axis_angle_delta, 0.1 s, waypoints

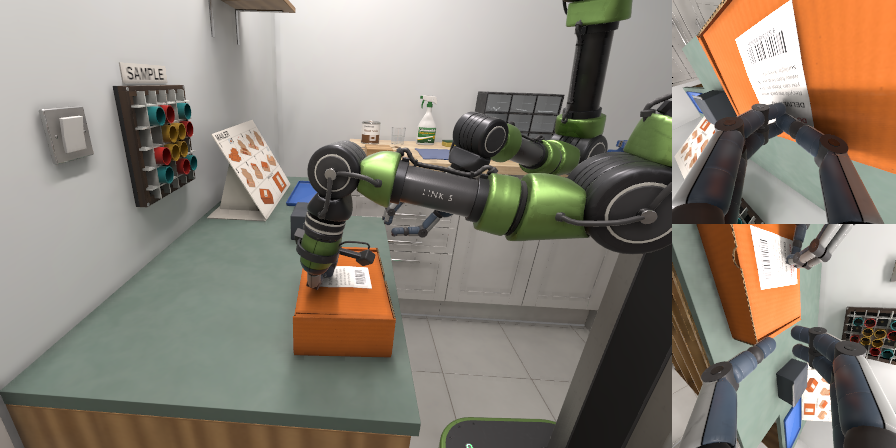R 445 -96 971, 83 3 -56, 56 1 83, 17, tips 0 -18 146, 12 16 146, -12 16 147. L 589 9 910, 0 -62 -79, 34 74 -58, 0, tips 0 0 144, 12 -6 146, -12 -6 146. Base. Camera 570 578 1240, -1 -93 -38, -100 -1 3

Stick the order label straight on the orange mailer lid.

right position: 0.5 -6.5 2.5; rotation: -0.52 -0.47 -0.71 0.4; gripper: 1.7; thumb: 0.0 0.0 0.0; index: 0.0 0.0 0.0; middle: 0.0 0.0 0.0
left position: -0.2 -0.1 -0.6; rotation: 0.37 0.00 0.93 0.6; gripper: 0.0; thumb: 0.0 0.0 0.0; index: 0.0 0.4 -0.1; middle: 0.0 0.3 -0.1
base: 0.0 0.0 0.0
